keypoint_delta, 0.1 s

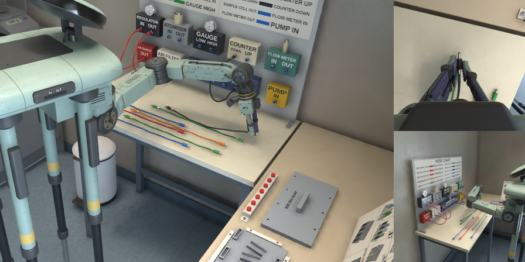R 296 912 1445, 28 95 -10, -32 -1 -95, 11. Base. Camera 984, 4 54 84, 100 -8 0

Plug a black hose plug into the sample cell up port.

R454489506492500497506500517 B500500500
